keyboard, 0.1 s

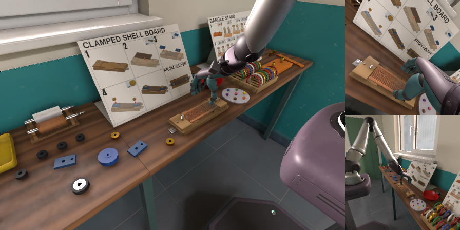R 119 359 541, 0 100 0, -66 0 75, 67, tips 15 6 124, 21 88 125, 4 88 125, -12 87 122, -27 86 110. Base. Camera 446, 1 64 77, 100 -2 0

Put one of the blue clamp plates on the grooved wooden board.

> z21 thumb 0 -6 0 index 1 6 -1 middle 1 6 0 ring 1 -20 -17 little 3 -22 -6
